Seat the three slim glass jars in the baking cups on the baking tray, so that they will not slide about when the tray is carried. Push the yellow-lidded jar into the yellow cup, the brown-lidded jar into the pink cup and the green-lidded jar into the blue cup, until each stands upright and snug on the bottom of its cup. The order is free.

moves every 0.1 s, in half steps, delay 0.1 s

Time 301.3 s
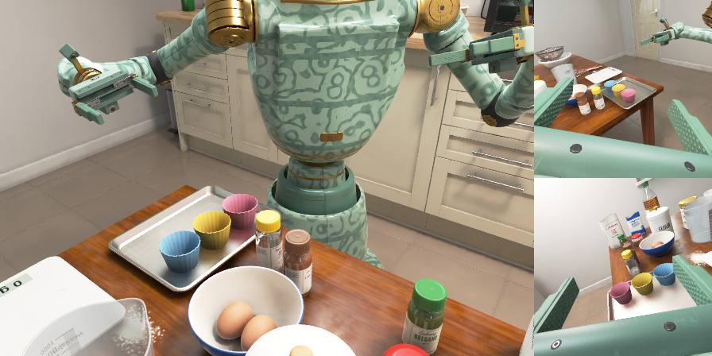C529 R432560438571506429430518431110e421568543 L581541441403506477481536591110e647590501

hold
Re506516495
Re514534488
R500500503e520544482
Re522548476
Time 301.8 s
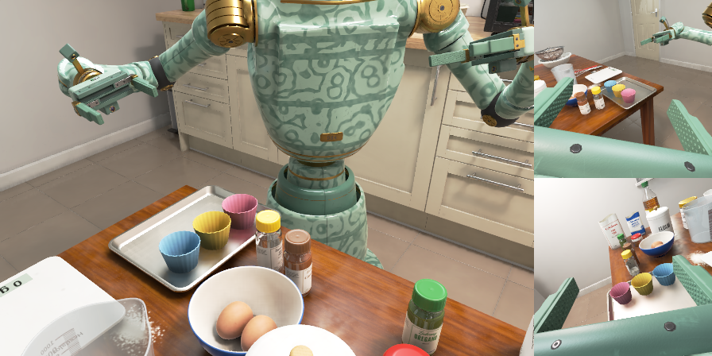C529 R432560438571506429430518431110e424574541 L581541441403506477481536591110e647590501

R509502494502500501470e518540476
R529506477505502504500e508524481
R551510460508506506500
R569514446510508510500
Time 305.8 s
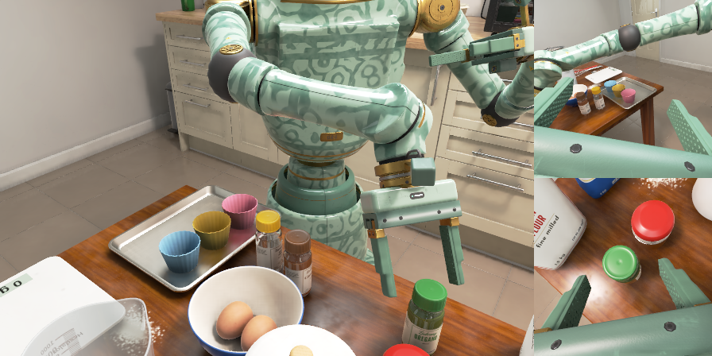C529 R545592343511581442402500480080e487544425 L581541441403506477481536591110e647590501

R504528481
R503516490500500500460
R501508496500500500460
R501504498500500500460
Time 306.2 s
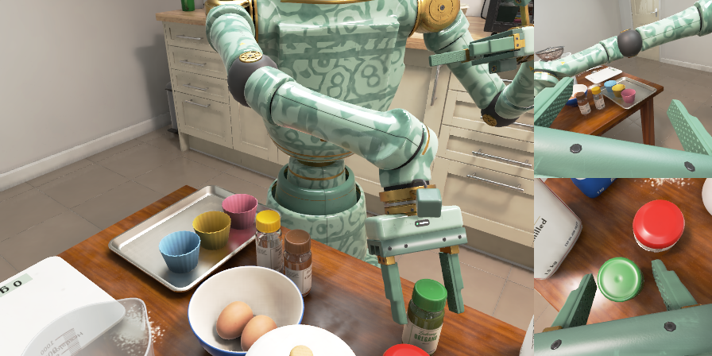C529 R546597340511581442402500480042e493546426 L581541441403506477481536591110e647590501

R501502498500500500460
hold
hold
R500502500
hold
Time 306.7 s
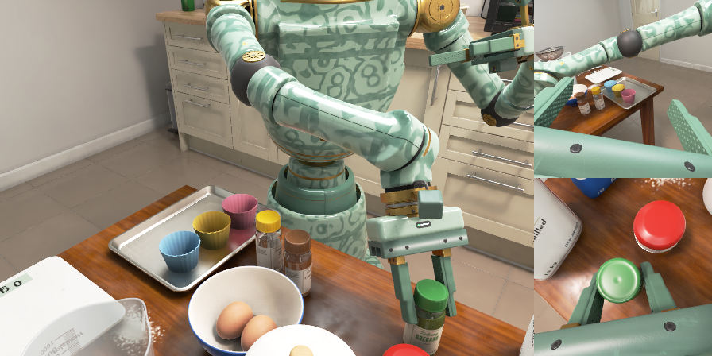C529 R546597340511581442402499480042e494546427 L581541441403506477481536591110e647590501

R500486500
R500462500
R492432504
R485410511
R468406521498502499500
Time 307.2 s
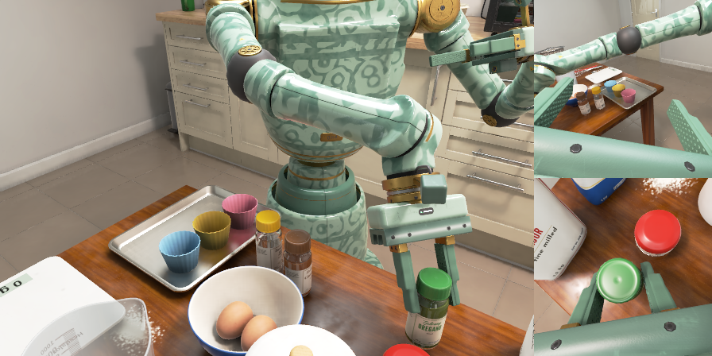C529 R545587340511581442402499480042e488539425 L581541441403506477481536591110e647590501

R451414534
R433428545500504500500
R421444552
R415458557502504501500
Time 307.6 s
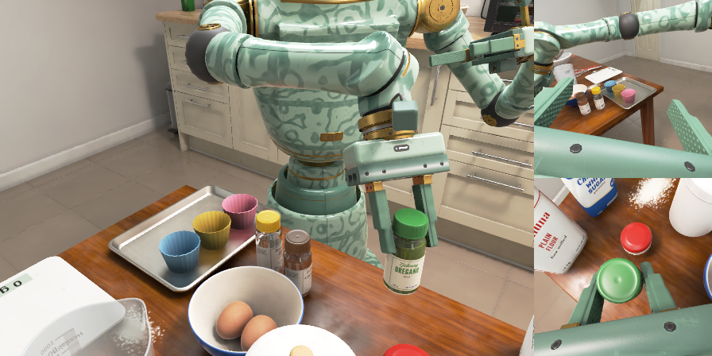C529 R532570350510580441402500483042e468531424 L581541441403506477481536591110e647590501

R412468557502504501500
R411478559500504500500
R410484561500506500500
R408488562502506501500
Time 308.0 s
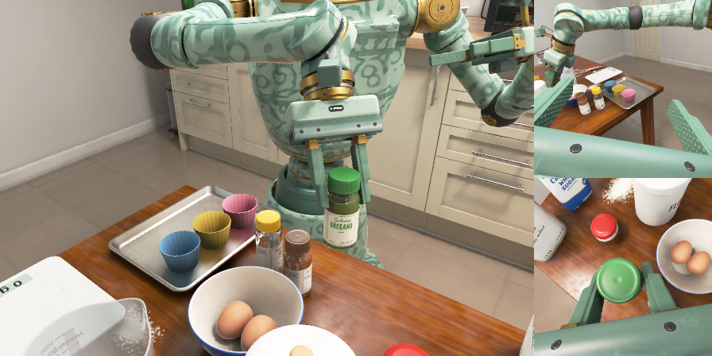C529 R516565361509580441401500485042e446528430 L581541441403506477481536591110e647590501

R410492561502506501500
R408496559
R407500561500504500500
R407504561500506500500
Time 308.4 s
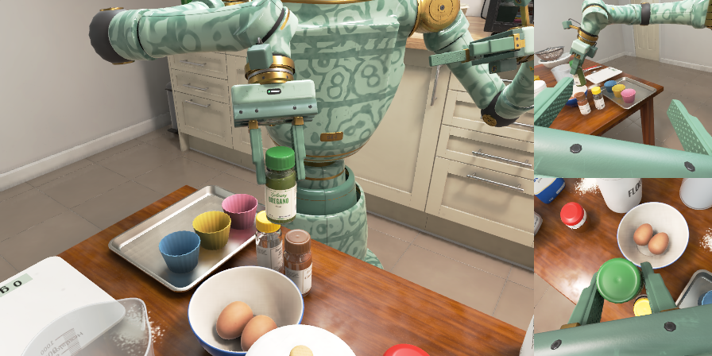C529 R496564373507581441401500488042e427528441 L581541441403506477481536591110e647590501

R408508559
R407514557502504501500
R407520557500506503500
R411526554
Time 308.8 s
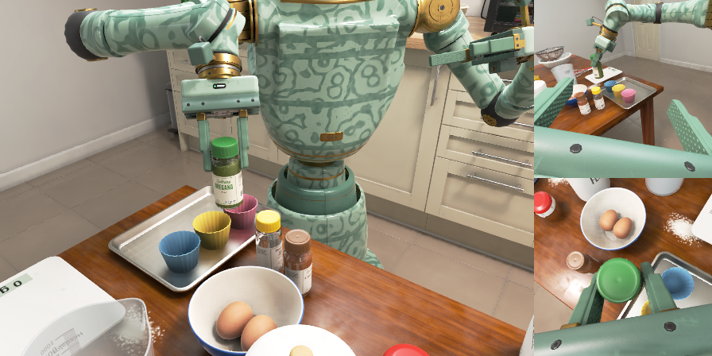C529 R477567386505581441400500492042e412530458 L581541441403506477481536591110e647590501

R417530551500502500500
R432532540500502500500
R449530527
R472522515
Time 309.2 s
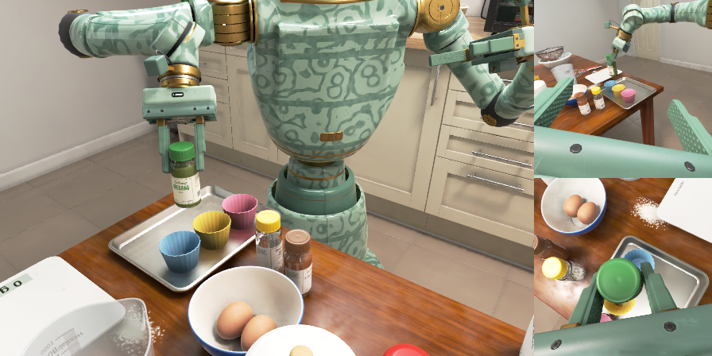C529 R461574395504581441400500494042e403532475 L581541441403506477481536591110e647590501

R488510506
hold
hold
R501500498
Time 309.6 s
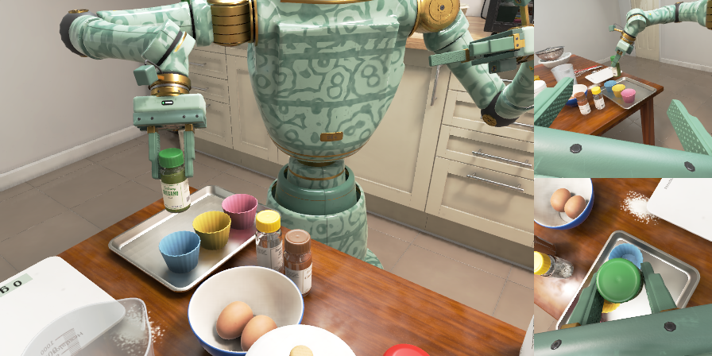C529 R459576396503581441400500494042e403532477 L581541441403506477481536591110e647590501

R504504478
R504512456
R505526449
R504536454
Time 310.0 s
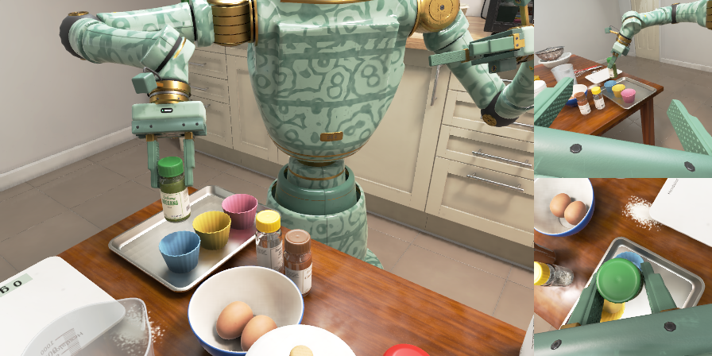C529 R459579389503581441400500494042e405533471 L581541441403506477481536591110e647590501

R502542470
R501546488
R500544500
R499538502500502500500
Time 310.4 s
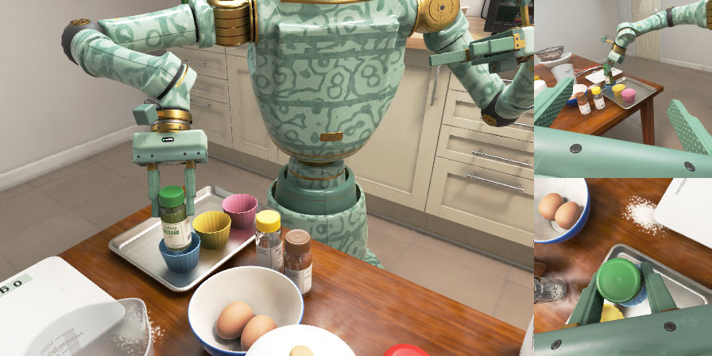C529 R460589385503581441400500494042e407537467 L581541441403506477481536591110e647590501

R500530500
R502524501
R500518503
R499516502
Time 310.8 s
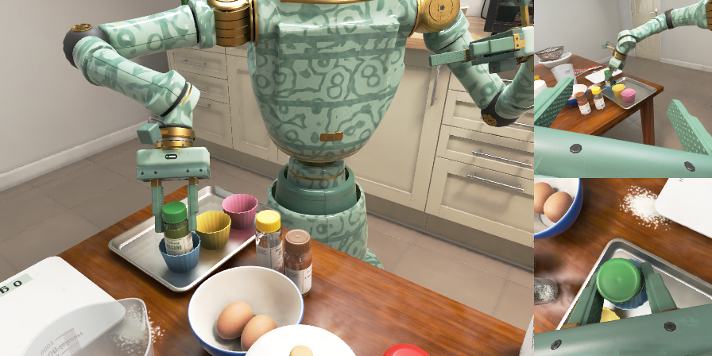C529 R460595385503581441400500495042e407538467 L581541441403506477481536591110e647590501

hold
hold
hold
R499506502
R499510502
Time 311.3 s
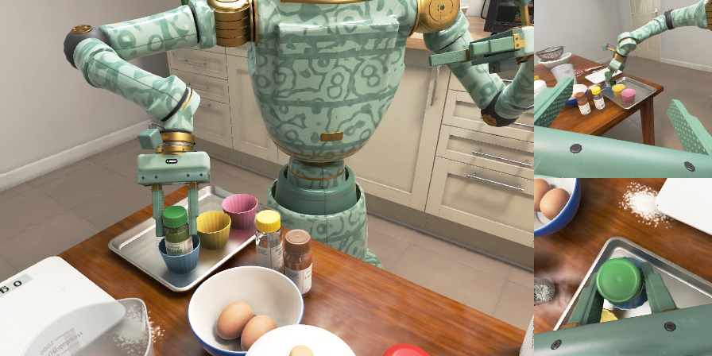C529 R460596385503581441400500495042e407539467 L581541441403506477481536591110e647590501

Re498494499
hold
hold
hold
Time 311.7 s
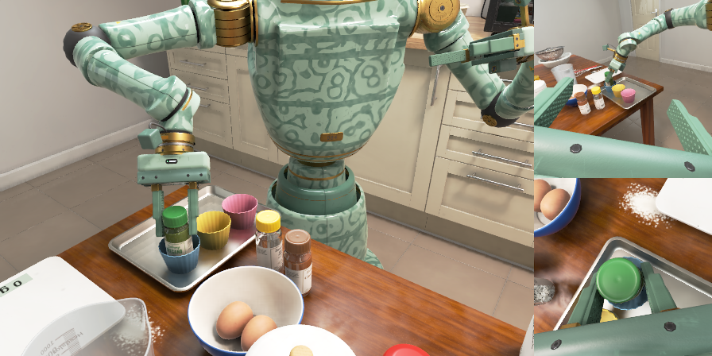C529 R460596385503580441400500495042e407538466 L581541441403506477481536591110e647591501

R499504502502500501525
R499500502
hold
R502496501
hold
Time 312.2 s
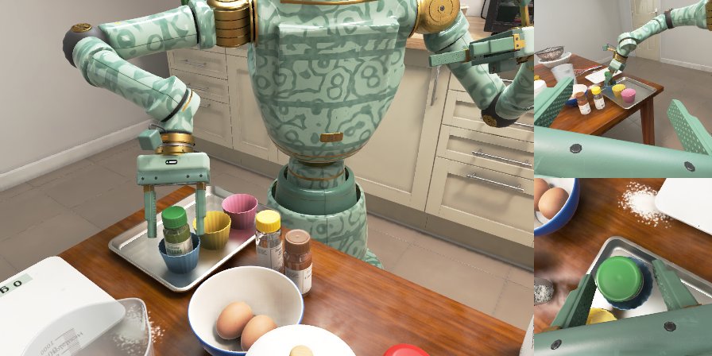C529 R460596385503581441400500495067e407538466 L581541441403506477481536591110e647591501

hold
hold
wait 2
R499480512
R500460527
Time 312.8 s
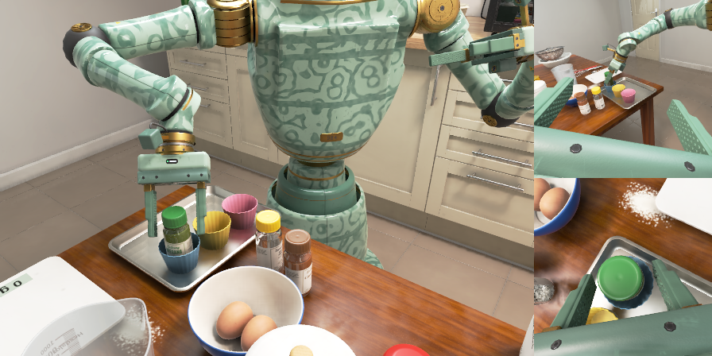C529 R460596385503581441400499495067e407537467 L581541441403506477481536591110e647591501

R508440537503498500500
R521432540506494499514
R545434533507492500500
R570446523509492501500
